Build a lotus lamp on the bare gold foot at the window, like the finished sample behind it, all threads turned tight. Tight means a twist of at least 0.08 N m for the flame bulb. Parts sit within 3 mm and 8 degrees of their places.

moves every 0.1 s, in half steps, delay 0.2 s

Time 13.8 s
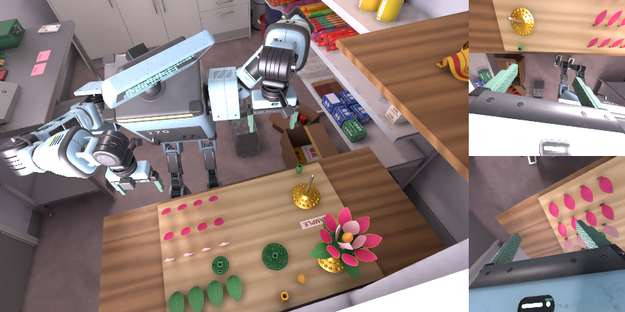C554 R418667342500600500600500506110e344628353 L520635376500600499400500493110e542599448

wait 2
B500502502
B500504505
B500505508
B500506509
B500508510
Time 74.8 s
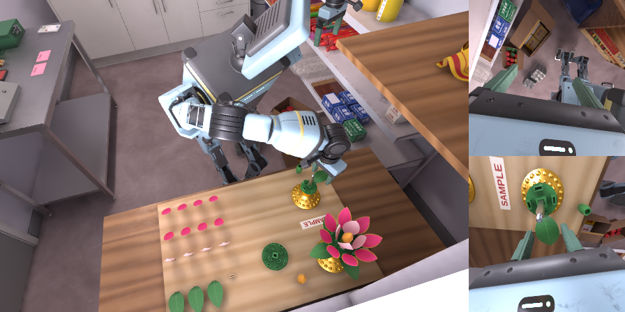C554 R566691364504600504443499582054e490615363 L584635493500600500425500434110e570609564

R471478474500462500500e465512466
R452490456500436500500
R437498438500416500500
R428500430498402501500
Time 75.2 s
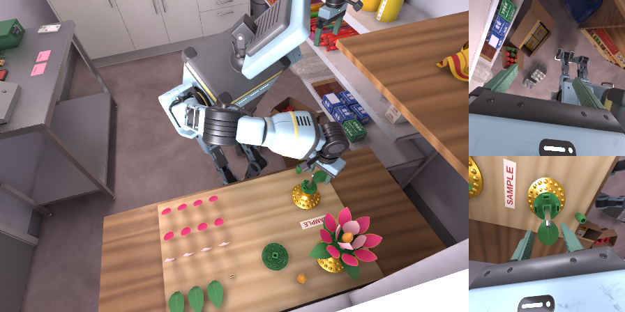C554 R560687359503600505423499564054e483616357 L584635493500600500425500434110e570609564

R422506429498396501500
R424506431500398500497
R425508429500398500500
R429508431499400498500e436520475
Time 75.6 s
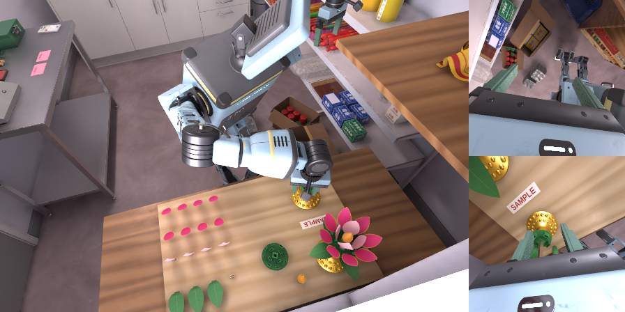C554 R543688343499600505400500492053e468622347 L584635493500600500425500434110e570609564

R429510431499400498500e436536472
R429508431497400500500e430564467
R428512430497402500500e435562473
R429512431500404500500
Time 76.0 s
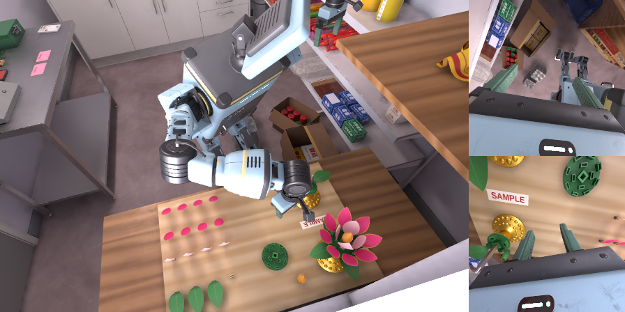C554 R528689328498600502433500426051e453631340 L584635493500600499425500434110e570609564

R433510436500406500500
R434510437499408498500
R437512438499410498500
R437514438500410500500
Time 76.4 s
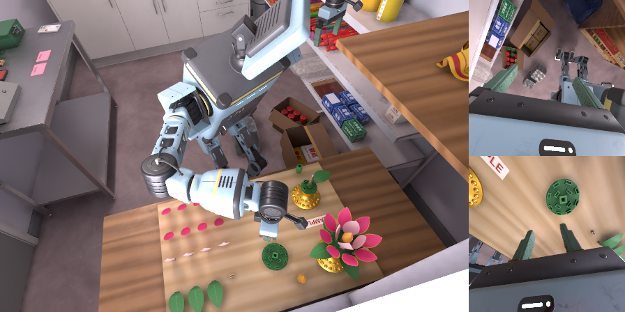C554 R512692314498600500497500400051e440639338 L584635493500600500425500434110e570609564

R438512439500412500500
R438512442502414499500
R438514442502414499500
R440514441500414500500
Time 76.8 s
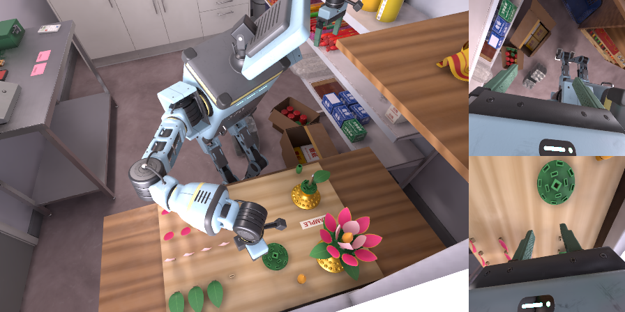C554 R498695300499600499560500420051e431643338 L584635493500600500425500434110e570609564

R441514442500414500500
R441516442500416500500
R441518442500416500500e490506500
R441520442500416500500e496504501
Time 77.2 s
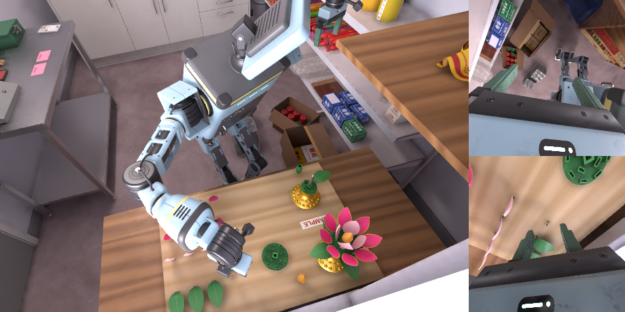C554 R484698288500600500596500472051e426647338 L584635493500600500425500434110e570609564

R454518455500434500500
R468520470500452500500
R483514483498472501500
R494504492498490501500
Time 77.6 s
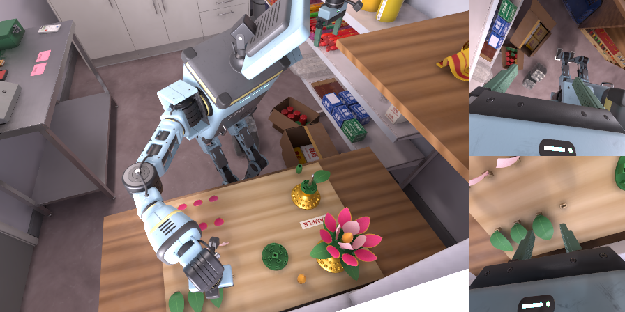C554 R474703278501600500598499522051e426649338 L584635493500600500425500434110e570609564

R499500498
hold
hold
R498516501
R498530501500498500500
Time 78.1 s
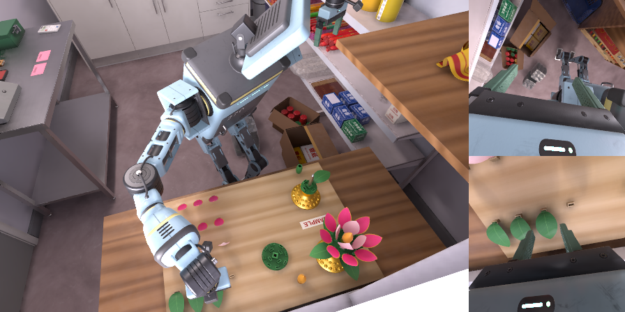C554 R473703277500600500596500527051e426649338 L584635493500600500425500434110e570609564

R498534501
R500528500500500500500
R500516500
R500506500
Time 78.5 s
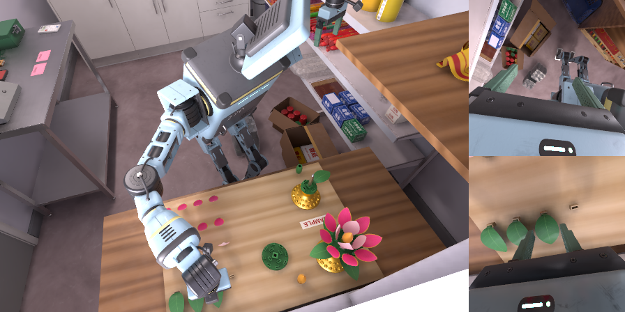C554 R473710277500600500596500527051e426651338 L584635493500600500425500434110e570609564

hold
hold
R500500500500500500484
hold
hold
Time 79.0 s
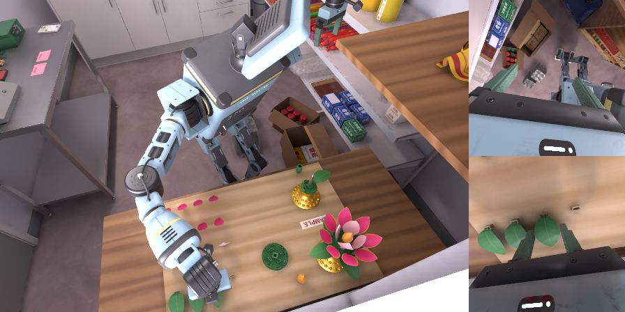C554 R473710277500600500596500527047e426652338 L584635493500600500425500434110e570609564

hold
hold
hold
R499484498
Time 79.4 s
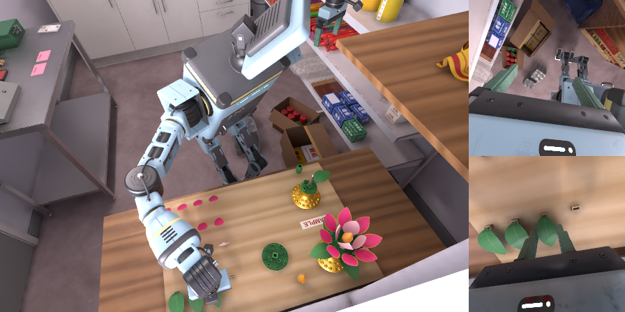C554 R473710277500600500596500527037e426652338 L584635493500600500425500434110e570609564

R500470497
R504462499
R507462505500504500500
R523464522500512500500
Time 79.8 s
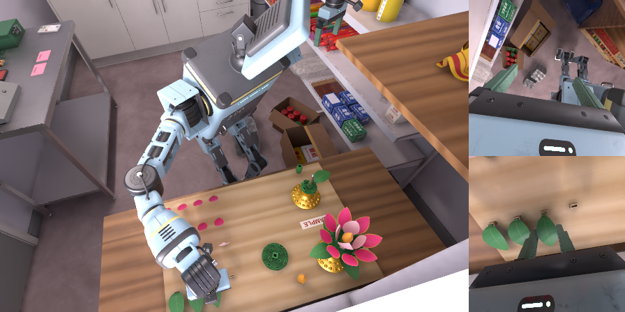C554 R473705277500600500596500527037e426650338 L584635493500600500425500434110e570609564

R544468545498522501500
R563470565498532501500
R576470578499540498500e504480502 Le498500501
R581472584499542498500e513480500
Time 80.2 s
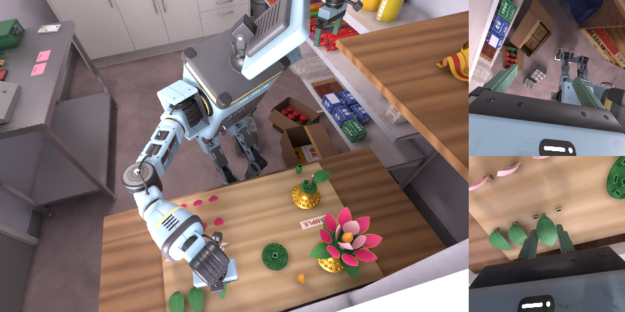C554 R482698286500600499599501511037e426647338 L584635493500600500425500434110e570609564

R582474588497542500500e526480497
R583478587498544501500e534478498
R582480586498544501500
R582480586497542500500
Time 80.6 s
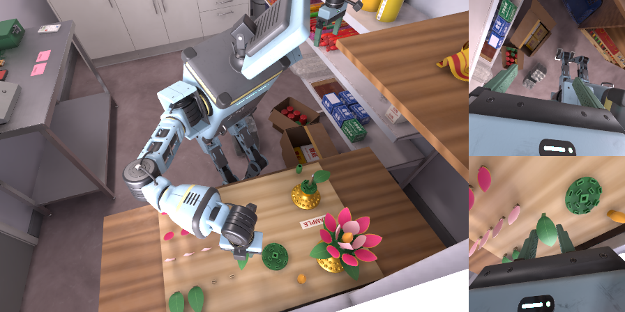C554 R500692305499600497598500479037e431642338 L584635493500600500425500434110e569609564

R583482587497542500500
R583482587500544500500
R583482587500544500500e575474507
R584486589498544501500e580470513
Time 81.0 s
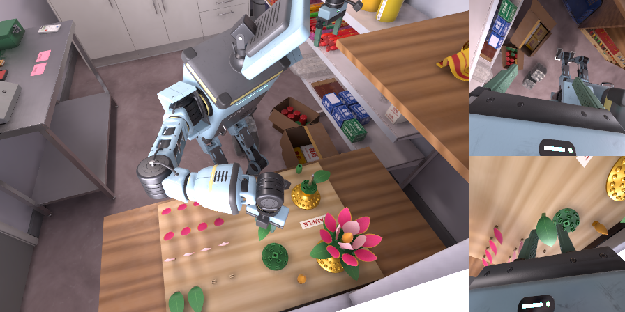C554 R518688324497600496586500449037e444638338 L584635493500600500425500434110e569609564

R582488588498544501500e586472518
R578492584498542501500
R569496573498536501500
R551504554500528500500
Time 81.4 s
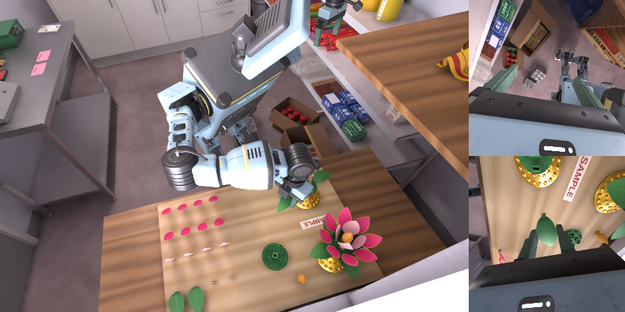C554 R537685343494600495565500424037e463632342 L584635493500600500425500434110e569608564

R534506532500518500500
R517506515500508500500
R505502506
hold
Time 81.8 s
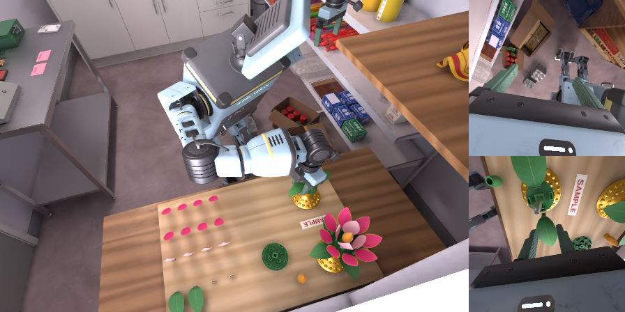C554 R545686351493600496553500415037e473632345 L584635493500600500425500434110e569608564

R500500500
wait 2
R500502500502500499500
R500508500503500500500
R500510500504500502500
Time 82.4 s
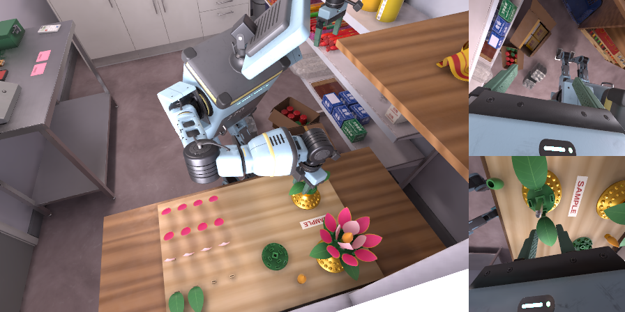C554 R545686351493600496553500415037e472632345 L584635493500600500425500434110e569608564

R500510500
R499510498
R497512497
R499510498
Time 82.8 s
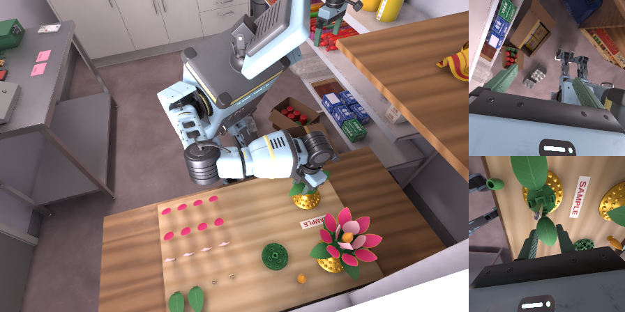C554 R545688351493600498553502415037e473633344 L584635493500600500425500434110e569609564

R500510500
R500510500
R500508500
R500506500
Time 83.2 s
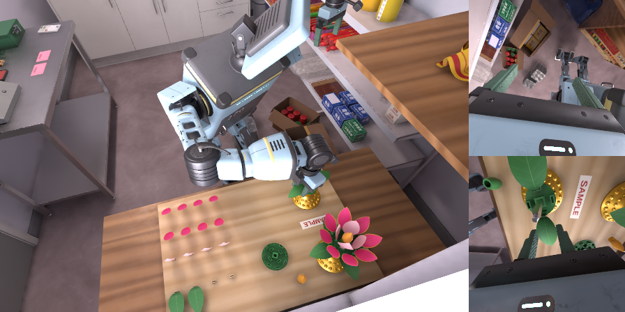C554 R545690351493600498553502415037e472635344 L584635493500600500425500434110e569609564

hold
hold
R500500500
hold
